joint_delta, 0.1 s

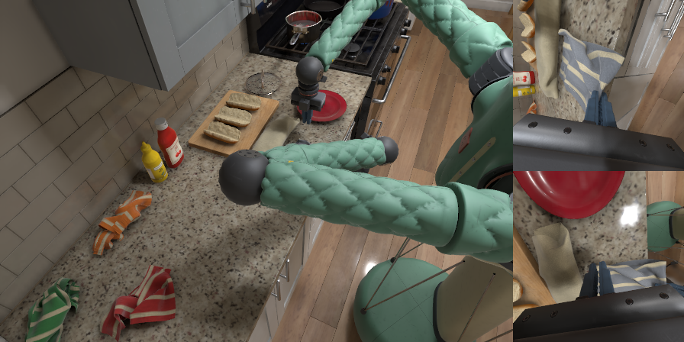R joints 110 55 -118 127 -89 74 -13, 612 -237 534, 0 0 -100, -99 14 0, 6. L joints 97 9 -120 139 36 -94 40, 484 -87 465, 69 -10 -72, -71 10 -69, 3. Torso joints 716. Base. Camera 411 681 1366, 27 -58 -76, -94 -33 -8

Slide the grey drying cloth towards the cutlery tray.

R500500500500500500500502 L501502498501498503497519 B500500500
